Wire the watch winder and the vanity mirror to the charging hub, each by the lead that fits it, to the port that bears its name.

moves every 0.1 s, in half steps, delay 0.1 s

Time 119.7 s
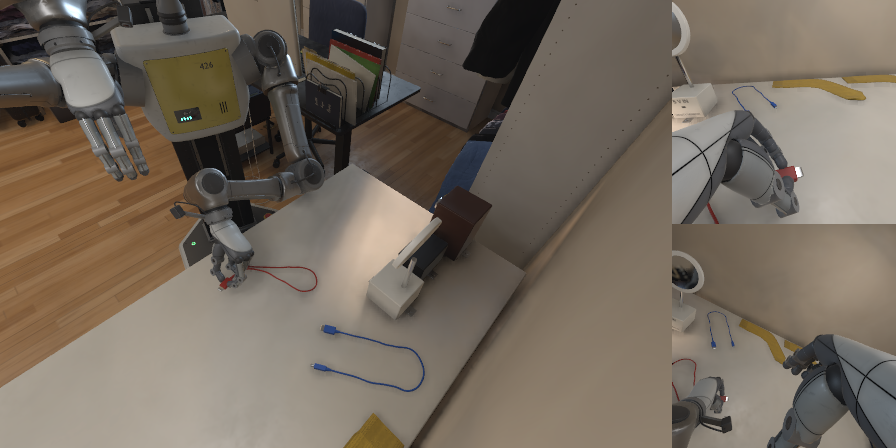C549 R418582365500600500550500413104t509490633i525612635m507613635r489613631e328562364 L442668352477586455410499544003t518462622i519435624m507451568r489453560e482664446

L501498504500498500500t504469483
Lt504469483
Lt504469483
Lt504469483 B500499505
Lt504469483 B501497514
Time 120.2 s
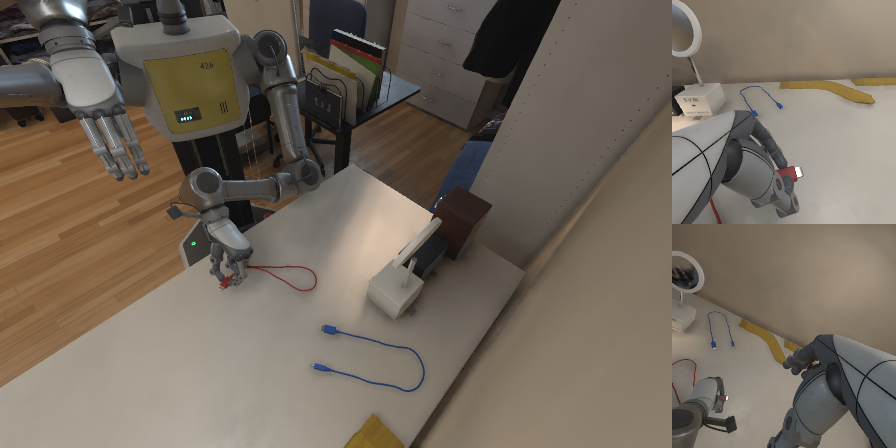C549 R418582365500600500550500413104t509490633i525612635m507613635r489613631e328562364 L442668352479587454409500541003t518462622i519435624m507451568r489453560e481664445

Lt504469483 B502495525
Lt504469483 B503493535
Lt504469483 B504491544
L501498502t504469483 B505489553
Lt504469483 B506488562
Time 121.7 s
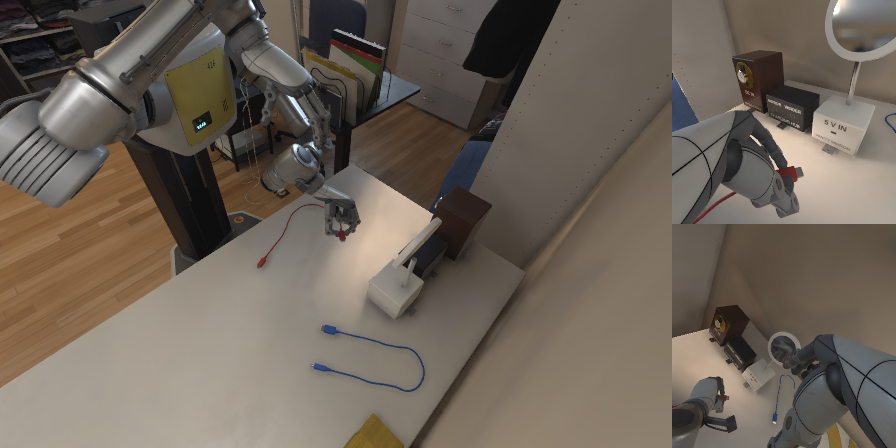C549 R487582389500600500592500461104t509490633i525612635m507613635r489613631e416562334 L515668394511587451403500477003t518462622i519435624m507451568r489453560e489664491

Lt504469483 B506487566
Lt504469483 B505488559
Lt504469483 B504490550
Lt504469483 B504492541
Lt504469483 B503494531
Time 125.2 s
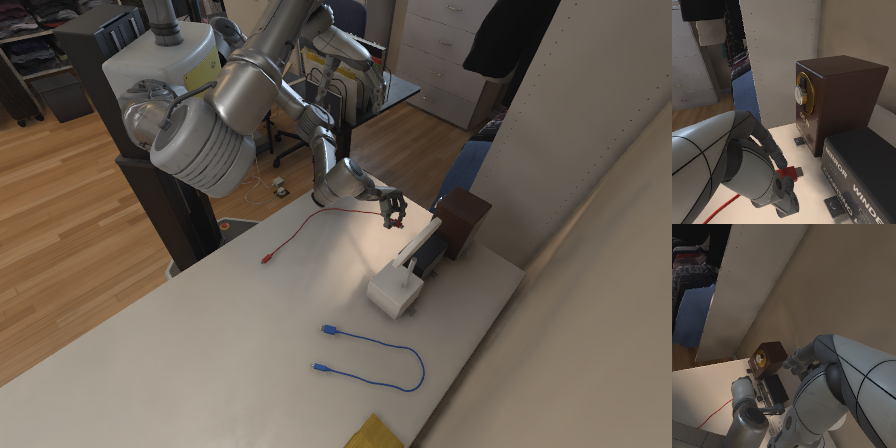C549 R511582414500600500600500490104t509490633i525612635m507613635r489613631e459562340 L554671406538586465431501428003t518462622i519435624m507451568r489453560e489642488

L521516475498498491500t503469483e501468470
L519510476498498494500t503469483e499468467
L516506482499498496500t503469483e497472471
L515502487t503469483e497476474
L511498491t503469483e496480480
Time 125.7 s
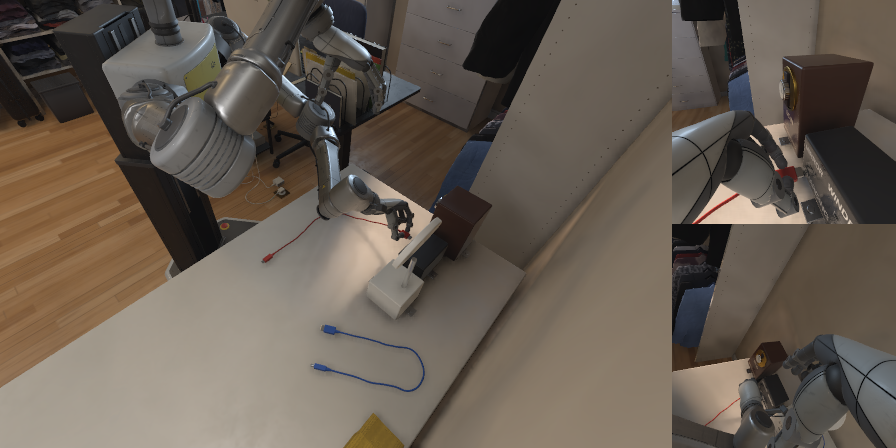C549 R511582414500600500600500490104t509490633i525612635m507613635r489613631e459562340 L560676399544583466433505426003t518462622i519435624m507451568r489453560e490635481

L506496492t503469483e496480485
L505496493t503469483e496484485
L505496496t503469483e498484488
L502496499t503468483e499486493
L503496500t503469483e499488493
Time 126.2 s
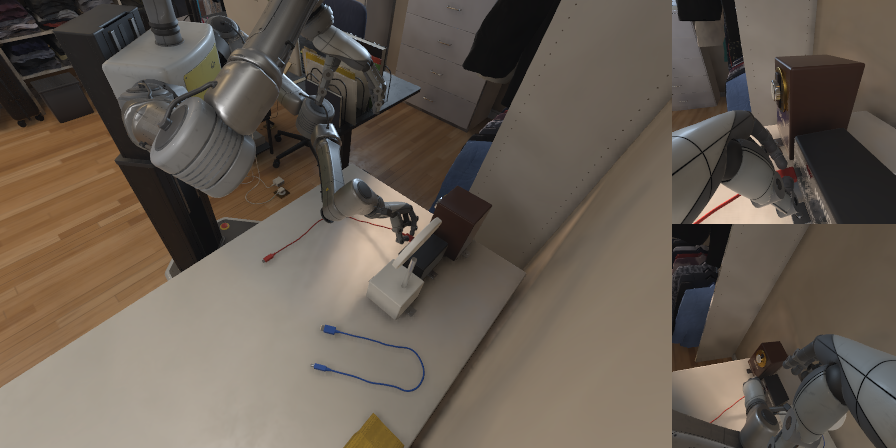C549 R511582414500600500600500490104t509490633i525612635m507613635r489613631e459562340 L562676397544583466433505426003t518462622i519435624m507451568r489453560e490630477

Lt503469483e498492494
L500498500t503469483
Lt503468483
Lt503469483
Lt503469483
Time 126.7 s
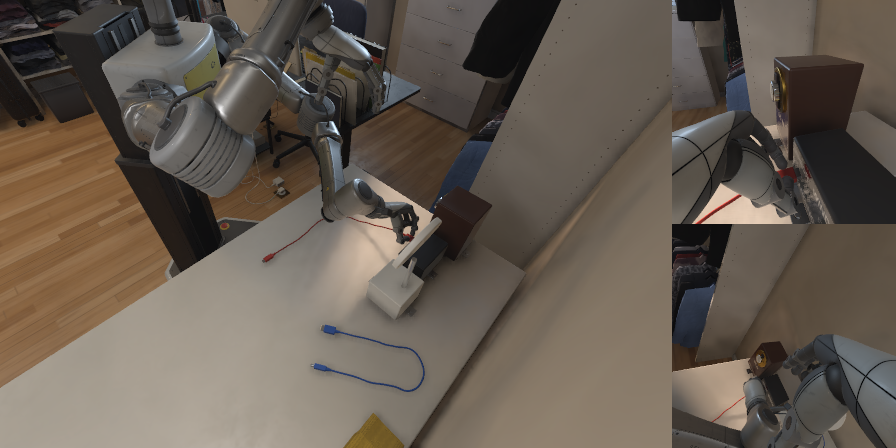C549 R511582414500600500600500490104t509490633i525612635m507613635r489613631e459562340 L562676397544583466433505426003t518462622i519435624m507451568r489453560e490628477

L503498497t503469483i507531479
L505498496t503469483e496488485
L508498494t503469483e496482483
L508498494t503469483i507531478e493484482
L506498495t503469483e493486482
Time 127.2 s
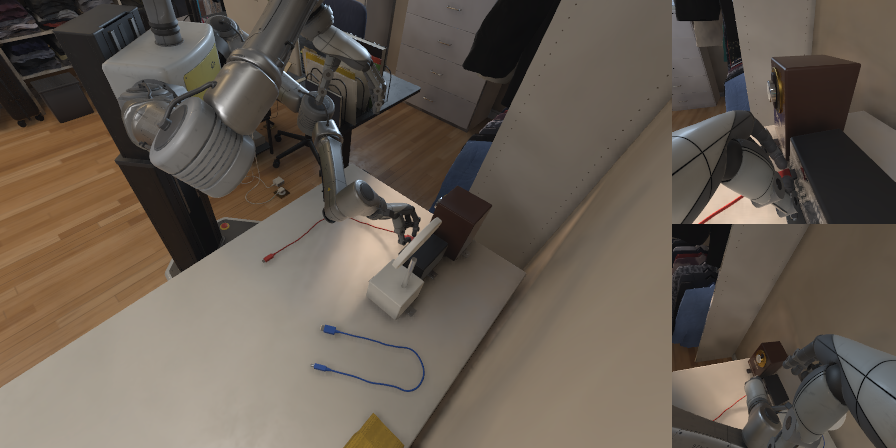C549 R511582414500600500600500490104t509490633i525612635m507613635r489613631e459562340 L564676395544583466433505426003t518462622i518435624m507451568r489453560e490626476

L505498496t503469483e492488484
L503496495t503469483e490490485
L505498493t503469483e489490483
L503500497t503469483
Lt503475487i505522485
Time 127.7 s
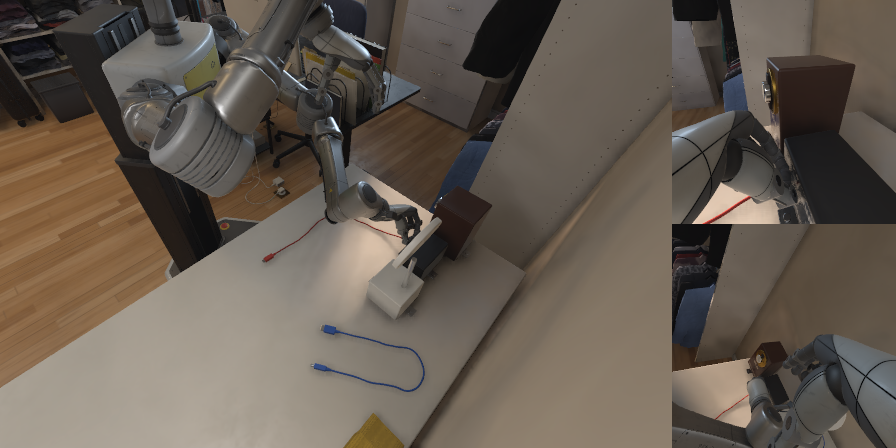C549 R511582414500600500600500490104t509490633i525612635m507613635r489613631e459562340 L565676394544583466433505426000t519454618i520444619m507451568r489453560e489623473

Lt503475488i505522486
Lt499506504i499495505m500501513r500504511
L498498501t498509503i498490504m500501509r500503508
L492498506t498512503i498487504
L485498513498500501500t498515502i498485502m500500502r500500504e517492517
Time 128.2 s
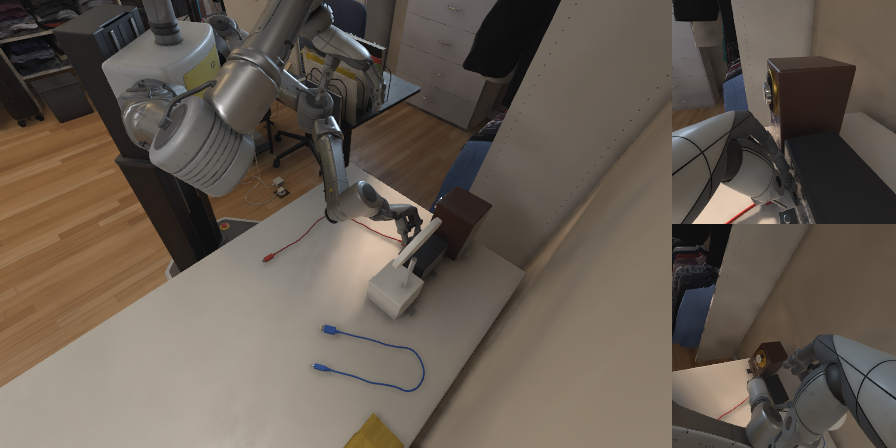C549 R511582414500600500600500490104t509490633i525612635m507613635r489613631e459562340 L565675394544583465433505426000t518459621i519439623m507453577r489456568e490623473

L476496525497496500500t498513500i498489500m500500502e527482527
L470492533496490501500t499508500m500500502e525478531
L464492535494486502500m500500502e522480523
L466490531493484504500e515488519
L473492524495488504500e510492512
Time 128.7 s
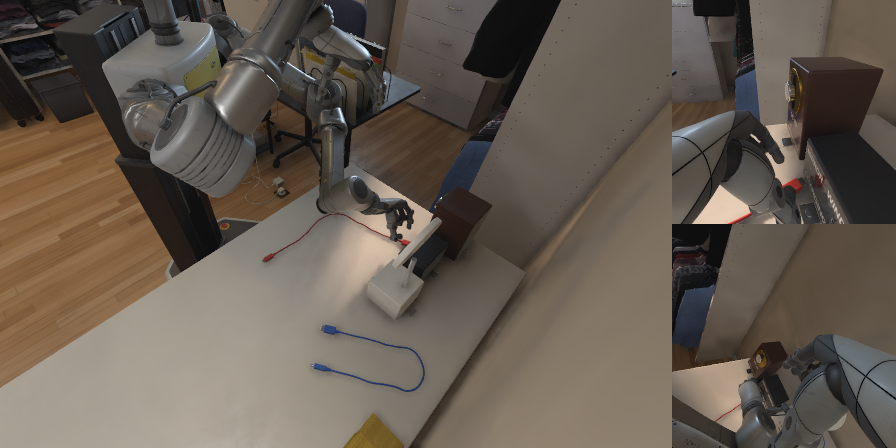C549 R511582414500600500600500490104t509490633i525612635m507613635r489613631e459562340 L558675401547581465438502421018t516473622i517425623m507453580r489456572e496619481

L484496518500492503500e505490506
L490498510t500499500
hold
hold
L503502497498498501500
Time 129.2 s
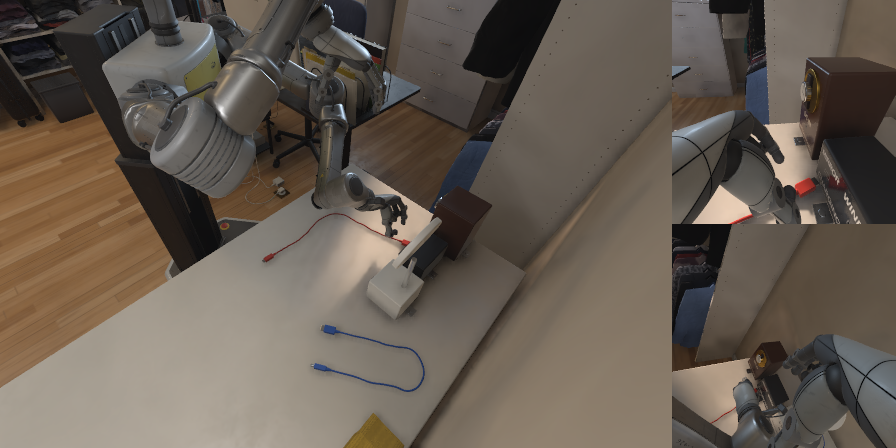C549 R511582414500600500600500490104t509490633i525612635m507613635r489613631e459562340 L556674403547582467442500418017t516473622i517425623m507453580r489456572e498617483

L509508492500496503500
L517520486503490503500
L523528484503486503500
L520532486503490503500e448516434
L509518495
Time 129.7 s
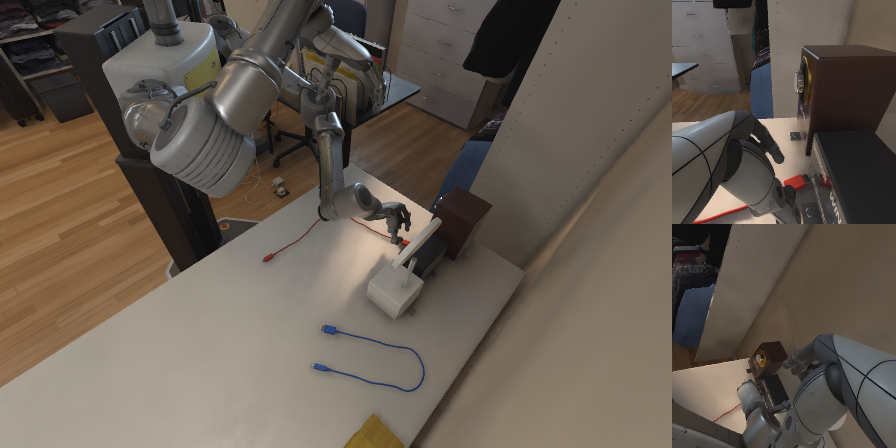C549 R511582414500600500600500490104t509490633i525612635m507613635r489613631e459562340 L560679400547584471448500414017t516473622i517425623m507453580r489456572e492619474

L501502502
hold
L498498504
hold
hold
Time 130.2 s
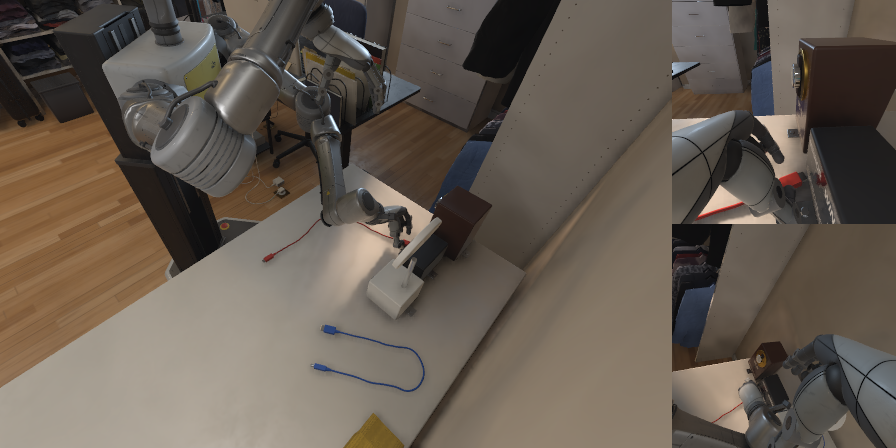C549 R511582414500600500600500490104t509490633i525612635m507613635r489613631e459562340 L561681400547584472449500414017t516473622i517425623m507453580r489456572e489620470

L502502499499506498500
L503508497497512497500
L503512497497510497500
L500514500
L498514501
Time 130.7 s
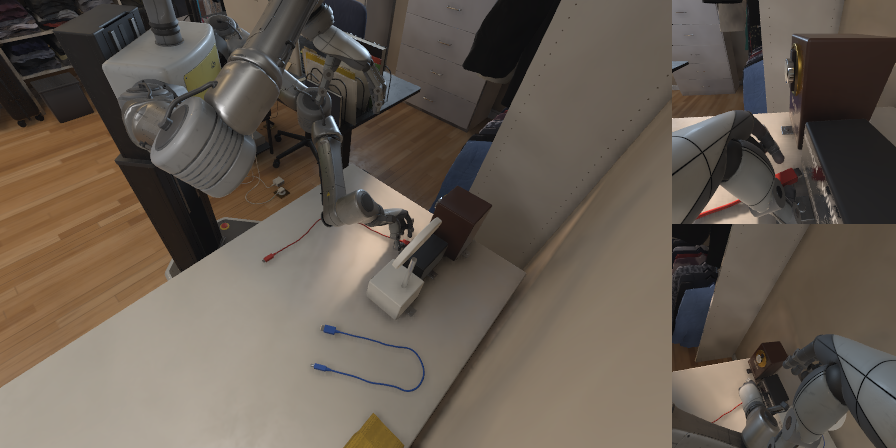C549 R511582414500600500600500490104t509490633i525612635m507613635r489613631e459562340 L562684398546583469444500417017t516473622i517425623m507453580r489456572e489621472

L498510501
hold
L498500504
Lt500501500
Lt500501500
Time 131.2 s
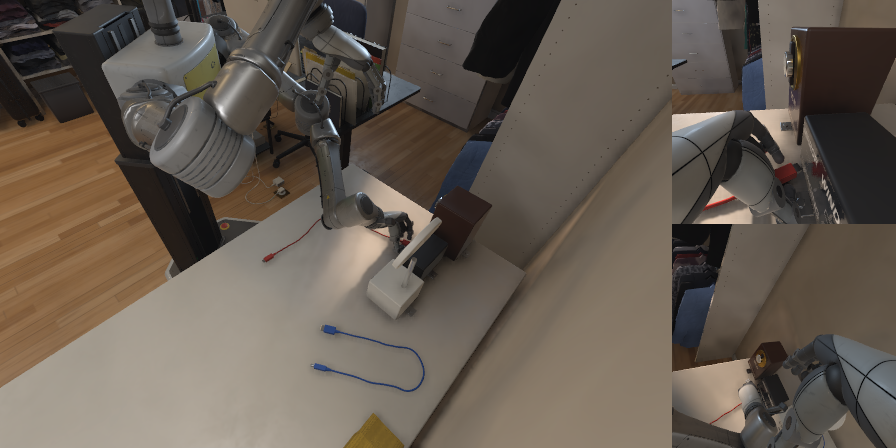C549 R511582414500600500600500490104t509490633i525612635m507613635r489613631e459562340 L562685398546583468444500417017t516472622i517425623m507453580r489456572e488623471

Lt500499500i500501500
Lt501496500i501505500
hold
Lt501496500i501505500
Lt500496500i500505500
hold
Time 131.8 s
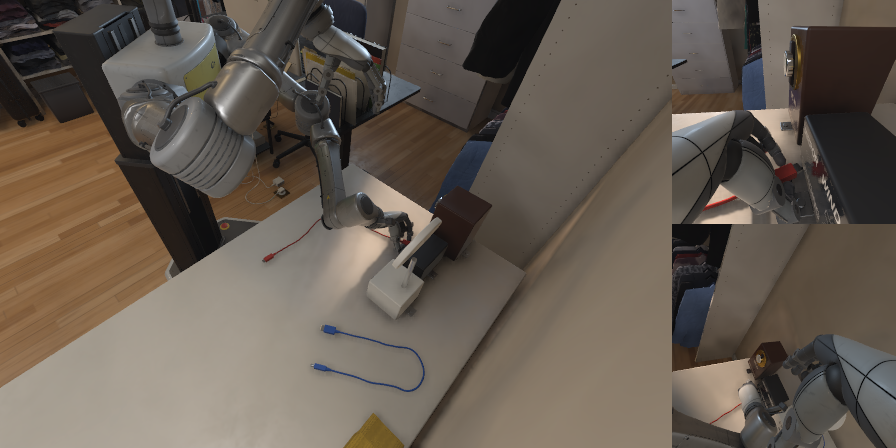C549 R511582414500600500600500490104t509490633i525612635m507613635r489613631e459562340 L562686398546583468444500417010t517469622i518430623m507453580r489456572e488623471

Lt500496500i500505500
Lt501496500i501505500
Lt500496499i501505498r500500499
Lt501484494i503517491m500500497r500500497
Lt503472487i506526482
